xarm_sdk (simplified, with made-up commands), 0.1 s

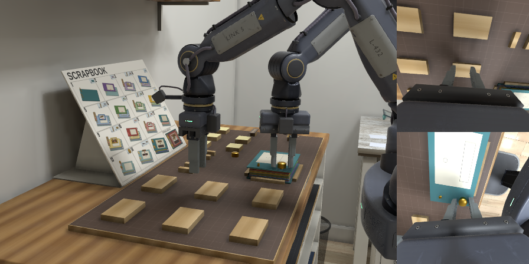R 364 54 60, 0 0 -100, -96 -27 0, 28. L 520 209 79, 0 0 -100, 1 -100 0, 34. Base. Camera 190 1128 374, 33 -92 -22, -94 -34 1
right.set_servo_cartesian([364.0, 53.8, 60.3, 179.8, -0.2, -74.6])
right.set_gripper_position(217)
left.set_servo_cartesian([519.7, 209.3, 78.9, 179.8, 0.2, 0.6])
left.set_gripper_position(266)
base.move(0.0, 0.0, 0.0)

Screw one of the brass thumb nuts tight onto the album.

right.set_servo_cartesian([363.8, 52.8, 60.0, 179.9, 0.0, -47.3])
